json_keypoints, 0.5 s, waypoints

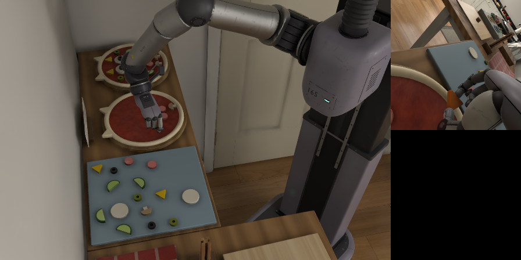R 393 -354 51, 1 0 -100, 27 96 1, 11, tips 15 22 91, 15 55 91, 5 38 52, -8 36 47. Base. Camera 929 390 987, -48 -50 -72, -73 68 1
{"arm": {"points": [392.2, -354.9, 171.0, 388.6, -369.6, 50.9, 397.1, -339.3, 51.1], "thumb": [14.6, 22.4, 90.5], "index": [14.9, 55.1, 91.4], "middle": [5.3, 37.9, 52.3], "ring": [-8.5, 35.7, 47.2]}, "base": [0.0, 0.0, 0.000]}

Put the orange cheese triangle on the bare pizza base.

{"arm": {"points": [374.6, -445.0, 159.1, 375.2, -455.1, 39.1, 375.6, -435.1, 39.1], "thumb": [14.8, 26.4, 88.8], "index": [15.8, 49.3, 88.7], "middle": [5.3, 37.4, 53.0], "ring": [-8.4, 35.8, 47.2]}, "base": [0.1, 0.0, 0.000]}
